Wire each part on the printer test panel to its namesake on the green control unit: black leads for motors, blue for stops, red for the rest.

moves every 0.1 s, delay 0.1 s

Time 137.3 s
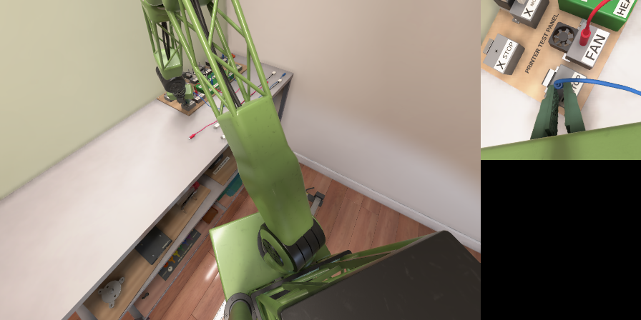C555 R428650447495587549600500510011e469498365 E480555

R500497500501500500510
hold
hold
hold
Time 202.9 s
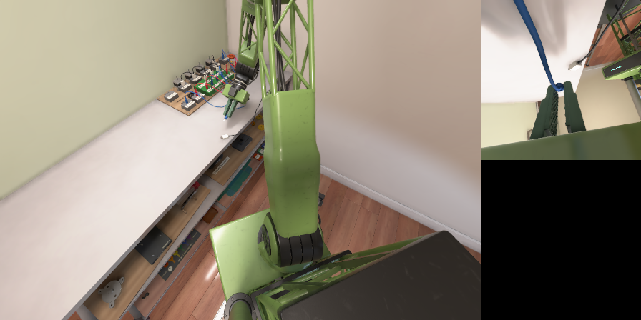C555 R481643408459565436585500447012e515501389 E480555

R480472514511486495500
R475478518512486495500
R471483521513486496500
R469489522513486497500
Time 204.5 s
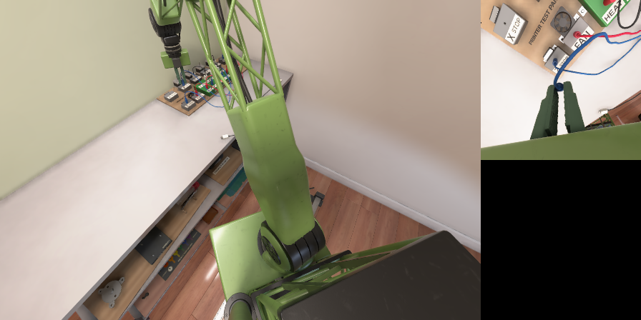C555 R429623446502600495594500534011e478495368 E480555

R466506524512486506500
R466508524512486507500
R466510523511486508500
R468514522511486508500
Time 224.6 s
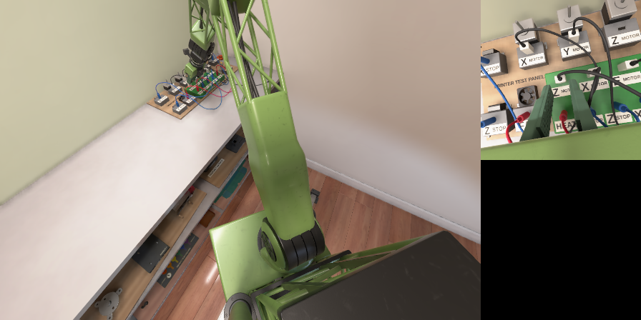C555 R428641481455586526549499587027e488506388 E480555

R515473498495489489500
R524473500495488488500
R532479502495488487500
R538485503496488487500
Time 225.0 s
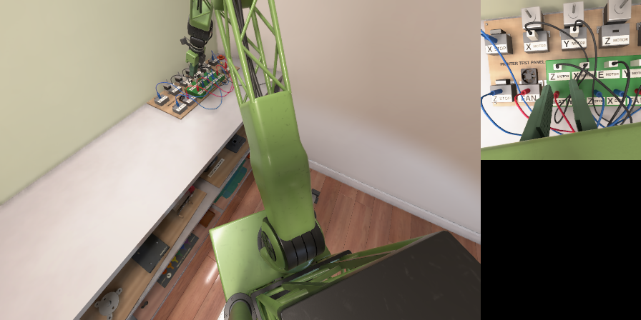C555 R437629480468594512532499595027e491503385 E480555

R540489504496487487500
R541493505497487487500
R542496506498488487500
R542496506498487486500
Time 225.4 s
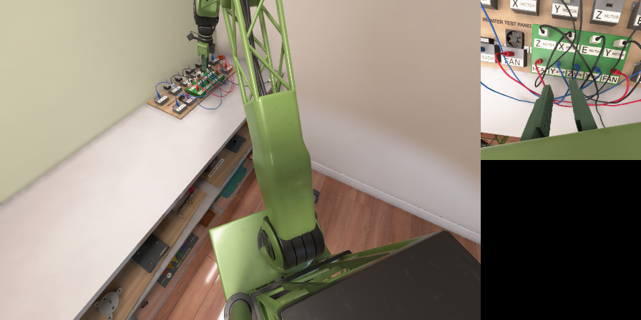C555 R455624482486599503514499599027e496503386 E480555

R542498507499487486500
R542499507500487486500
R543499506500487486500
R542500507501487487500
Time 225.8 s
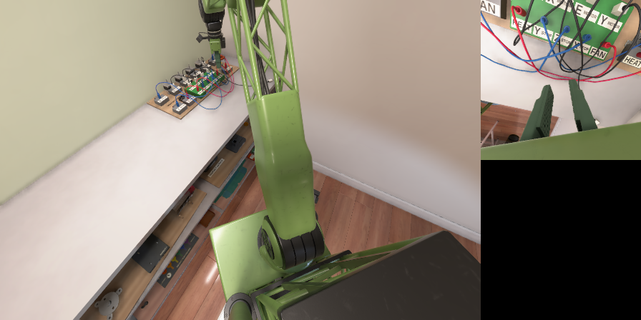C555 R471623485504600501497499600027e499503388 E480555

R542501507502487487500
R542501507503488486500
R541501508503488486500
R541501508503487487500
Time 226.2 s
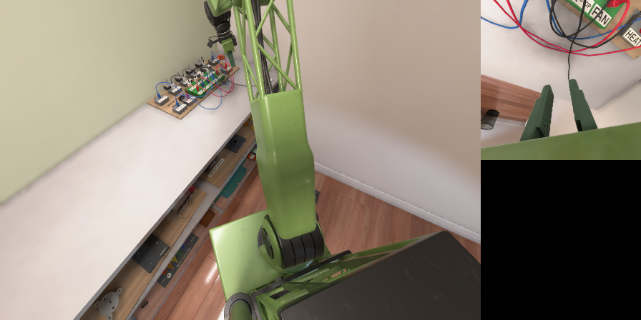C555 R490622488523597506478500598027e503503388 E480555

R541502508504487487500
R541503508505487487500
R541504508506487488500
R541506508507487488500
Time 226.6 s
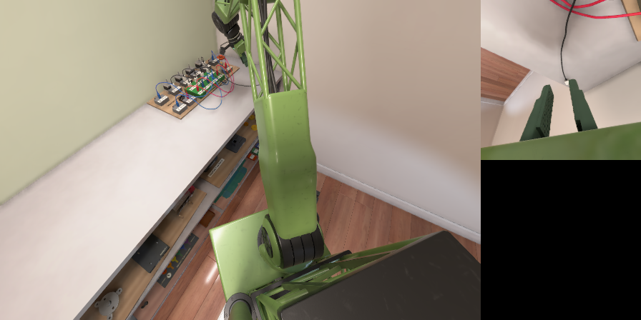C555 R511623492541589519457500590027e507501388 E480555

R540507508507487488500
R539510508507487489500
R536512507507488490500
R531515506507489491500
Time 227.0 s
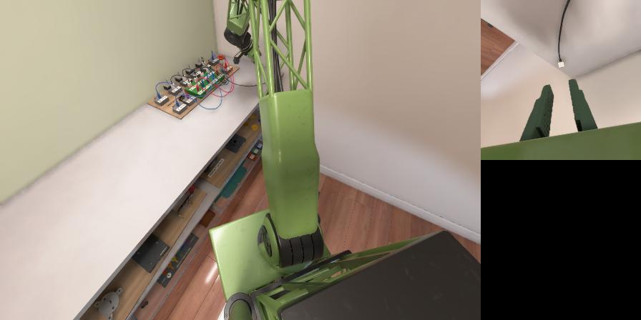C555 R528626496550578537441500580027e512500387 E480555

R524519505507490492500
R520522505507490492500
R514523504507490492500
R508522502507490493500
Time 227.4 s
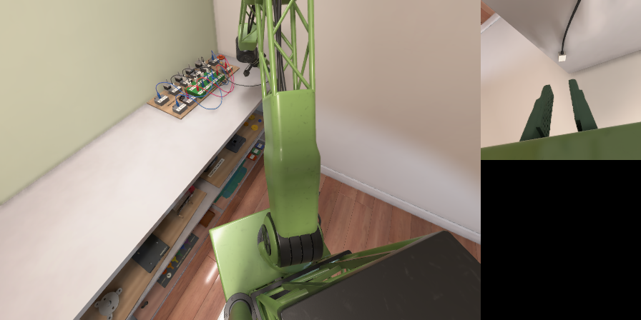C555 R539635498552567552429500571027e517502391 E480555

R503522502508490493500
R502520502508490493500
R500518502508490494500
R499512501507493496500
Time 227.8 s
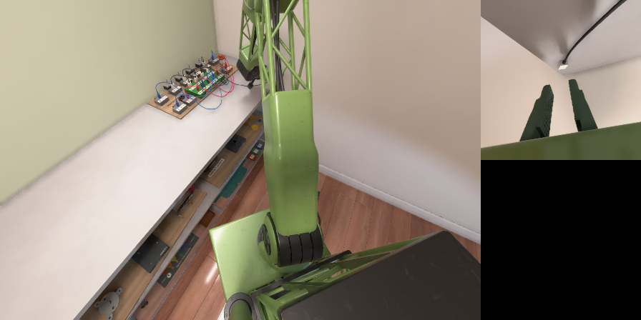C555 R541644499550555567419501559027e517508398 E480555

R499507501504496498500
R500503500
hold
R500500501500499500500
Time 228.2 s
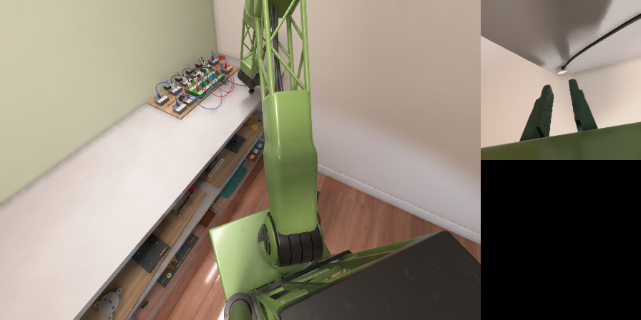C555 R540647499547550572416500555027e517512401 E480555

hold
R500500500
R501500501500502500500
R504502506500507500500
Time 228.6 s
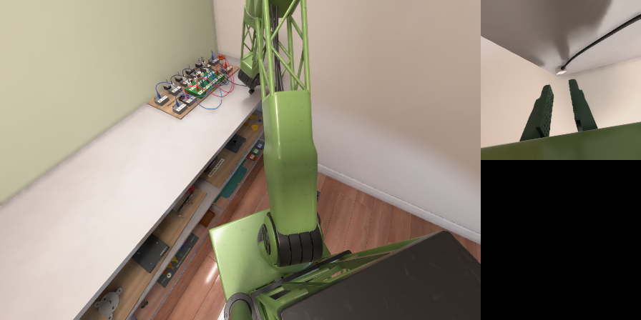C555 R540647499547550573416500554027e518512401 E480555

R507505511500512499500
R508507512500515499500
R509506512500515500500
R508505512500515500500
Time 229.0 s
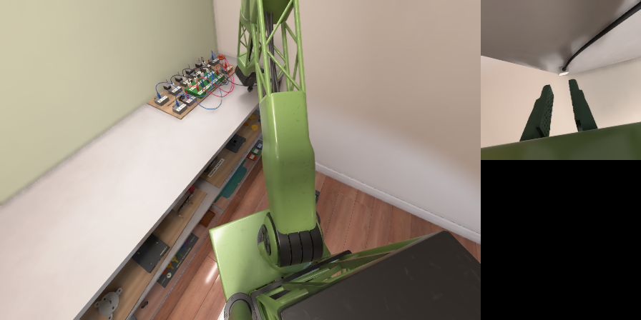C555 R544649504560550563427501569027e515517405 E480555

R508505512500515500500
R508506512500515500500
R509506511501513500500
R507510507500508500500
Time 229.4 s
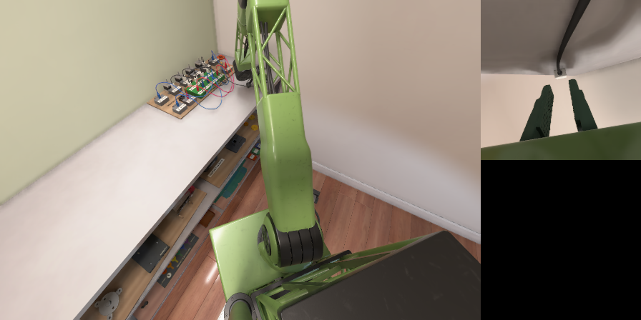C555 R547651508571550550443500582027e512525411 E480555

R506511504
R504509502
R501507501
hold
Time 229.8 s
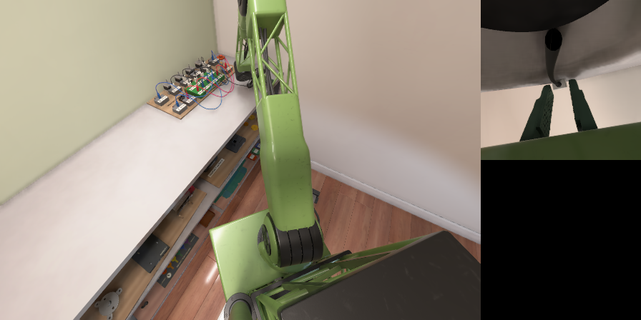C555 R549656511574550544449500586027e513530416 E480555

hold
R500500500500500500473
hold
hold
hold
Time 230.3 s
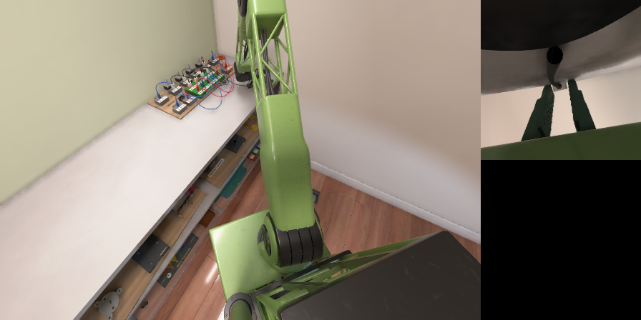C555 R549656511574550544449500586020e513530416 E480555

hold
hold
R500498499
R499487499498503504500
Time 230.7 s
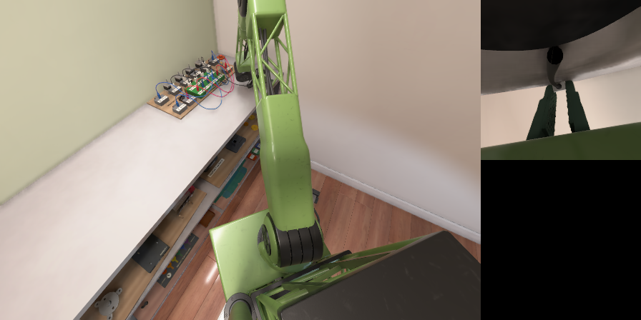C555 R549656511574550544449500586017e513530416 E480555

R498474499496506508500
R497462499494509511500
R492458499493510513500
R481457500494510514500
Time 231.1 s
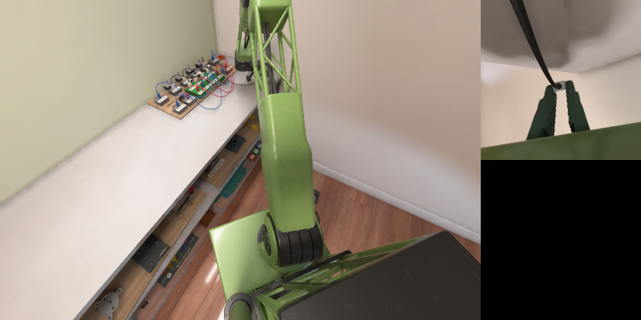C555 R549646510572560535456500590017e515523410 E480555

R470460502495510514500
R460469503495510514500
R453477503495511514500
R449486503496511515500
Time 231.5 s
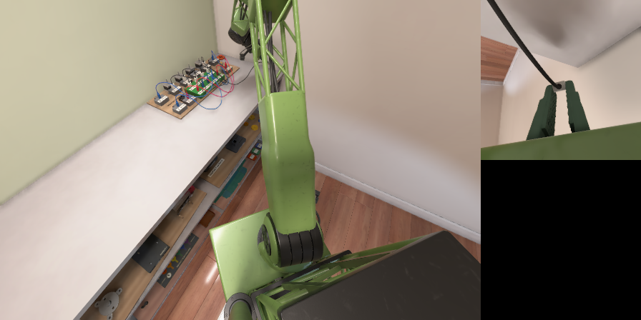C555 R536629511562576520470500595017e513516404 E480555

R446492504497510515500
R446493504497510515500
R445496504498511515500
R445498504499511515500
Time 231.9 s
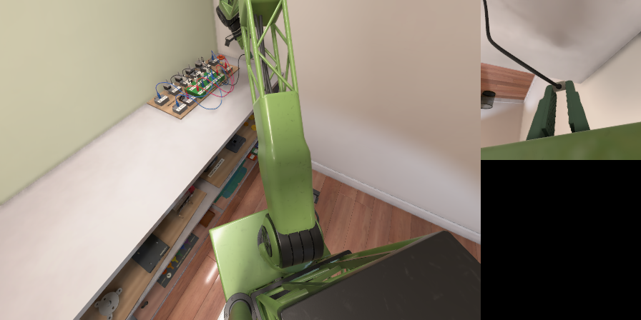C555 R513623513545589507485500599017e507519406 E480555

R445500505499510515500
R446501505499510515500
R445502505500511515500
R445503505501511515500
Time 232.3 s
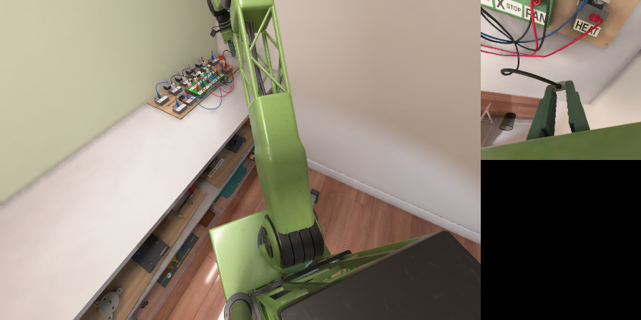C555 R488622515525597500501500600017e500524409 E480555

R446503506502511515500
R445504505502511516500
R445506505503510516500
R446509506504510515500
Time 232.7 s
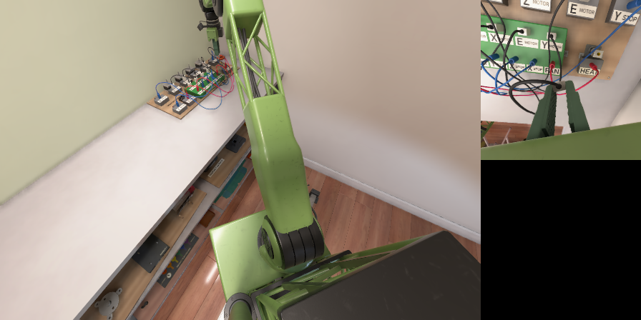C555 R464623517502600500517500599017e494529410 E480555

R446510506504511515500
R447515506504511514500
R452520506505511514500
R462528505506511515500
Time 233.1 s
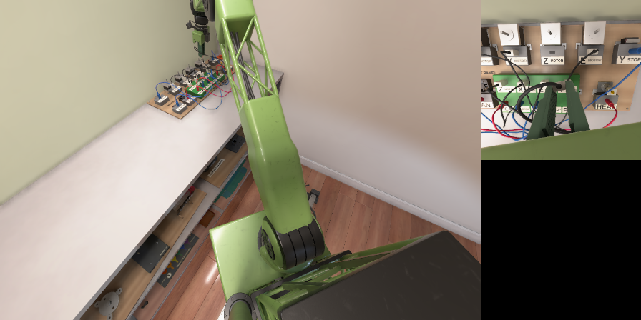C555 R443626519483598506530500595017e488532411 E480555

R474533504506511514500
R487532502506510513500
R495528501506509511500
R501519501504507508500
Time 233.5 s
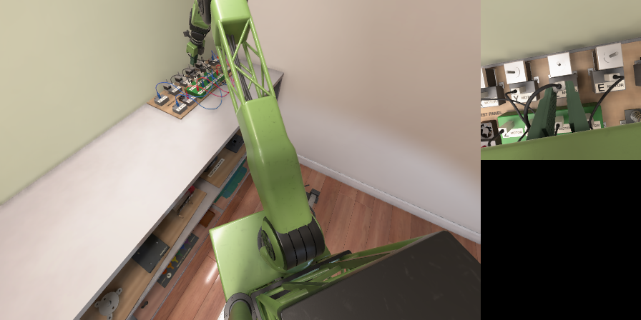C555 R427639521463591519546500589017e486532410 E480555

R501512500502504504500
R501506500
hold
R501502500500500500500
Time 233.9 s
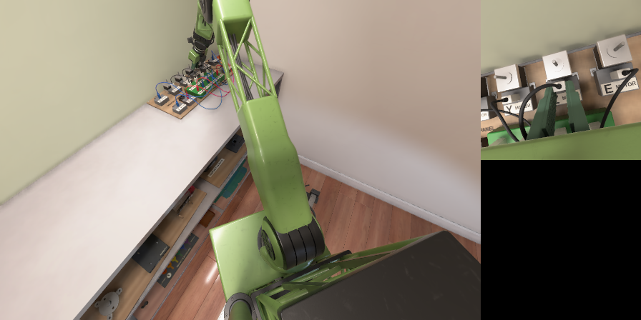C555 R427644522457587526552500585017e487532411 E480555

hold
hold
hold
hold
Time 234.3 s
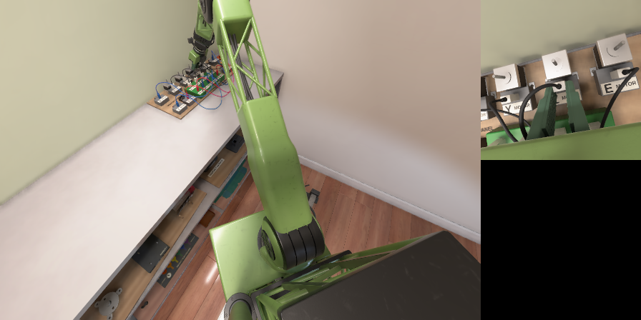C555 R427645522457587526552500585017e487532411 E480555

hold
R500502499501500502500
R500505499501500504500
R500506500
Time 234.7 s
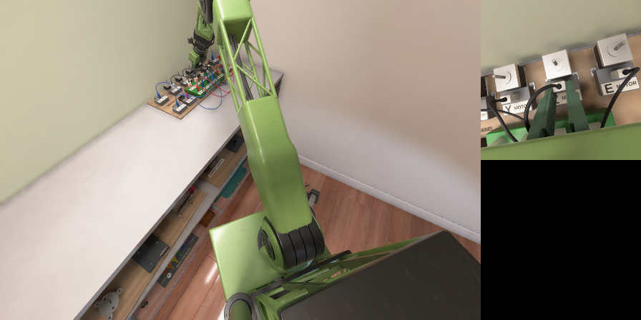C555 R427645522457586526552500585017e487532411 E480555

R499507500
R499510500
R499514500
R498517501
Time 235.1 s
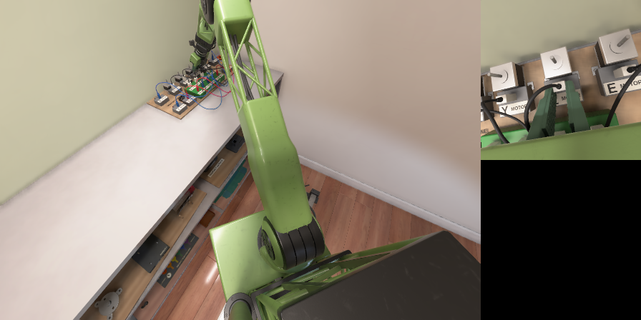C555 R427648522454585527552501585017e488533412 E480555

R498518501499500499500
R497518501
R497519502
R498519501
R499517500
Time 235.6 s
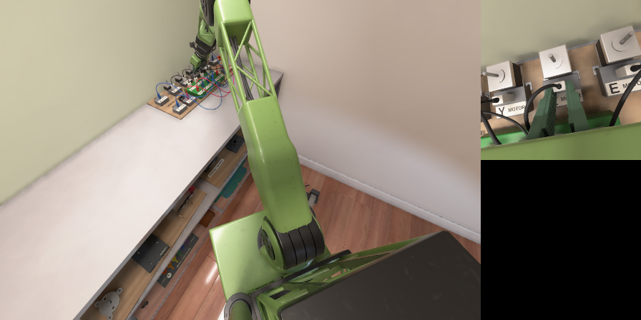C555 R427649522454585527552501585017e487534413 E480555

R499510500499500499500
R499503500
R499501500500500500500
R499501500500500500500
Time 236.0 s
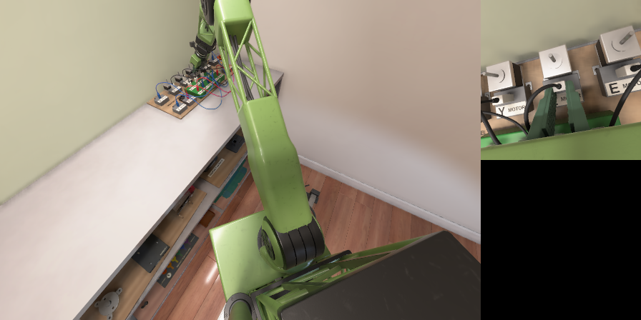C555 R427649522454585527552501585017e488534412 E480555

hold
hold
R500501500500500500510
hold
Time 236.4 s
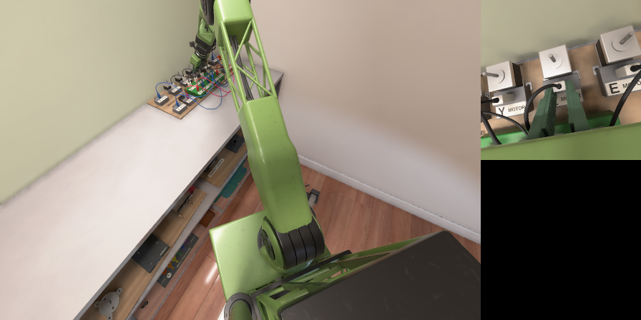C555 R427649522454585527552501585017e488534412 E480555

hold
hold
R500497500
R504489497
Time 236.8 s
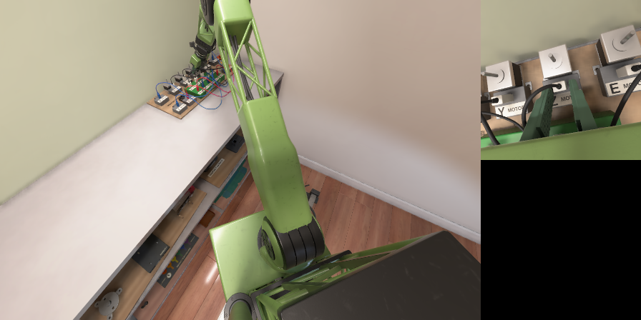C555 R427649521454585527552501585027e488534412 E480555

R509479494
R512469493
R512463494
R513460493
